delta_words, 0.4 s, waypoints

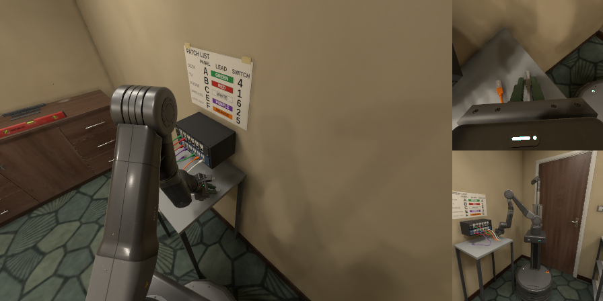R -61 697 486, 55 76 35, 23 26 -94, 15. Base. Head -67 42. Camera 718, 0 67 74, 100 0 0

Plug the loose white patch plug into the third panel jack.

R left 1 down 3 away 4 tipnear 11 tipright 3 close 1 B500500500
